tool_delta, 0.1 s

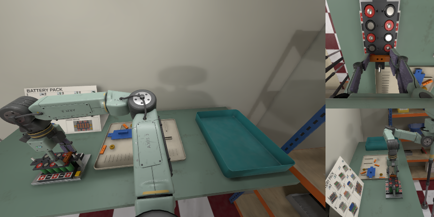R -428 449 275, 0 100 0, -10 0 99, 51. Base. Camera 559, 0 58 81, 100 0 0

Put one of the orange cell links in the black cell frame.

R500500503500500500490
